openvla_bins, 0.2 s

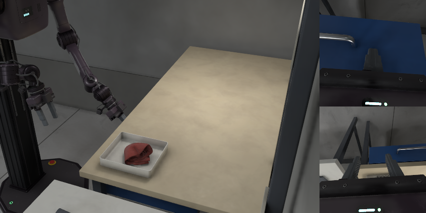R -455 52 1525, 29 89 36, 36 -45 82, 56. L -156 92 1854, 64 76 15, 37 -46 80, 0. Base. Camera 1737, 0 -86 -50

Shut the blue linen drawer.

127 128 128 128 128 128 129 130 128 127 128 128 128 0 128 128 128
